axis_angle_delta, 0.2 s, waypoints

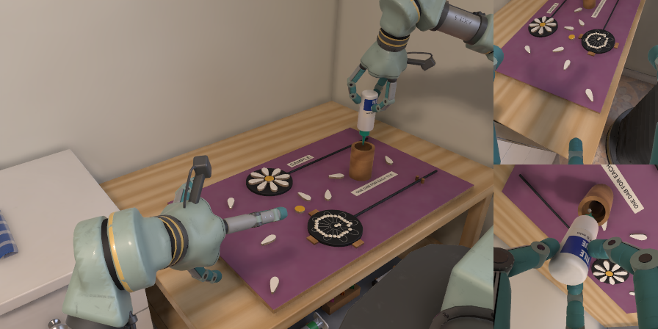R 522 -390 1019, 29 -13 -95, -15 97 -18, 34, tips 0 -27 146, 20 11 146, -22 12 146. L 417 126 1015, 29 -83 -48, -78 -49 39, 142, tips 0 82 147, 71 -41 147, -71 -41 147. Base. Camera 12 445 1430, 64 -57 -52, -68 -73 -3

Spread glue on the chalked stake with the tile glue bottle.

right position: 0.0 0.1 0.0; rotation: 0.18 0.82 0.54 0.1; gripper: 1.9; thumb: 0.0 0.8 -0.3; index: -0.1 -0.2 0.0; middle: 0.8 -1.0 -0.4
left position: 0.0 0.0 0.0
base: 0.0 0.0 0.0
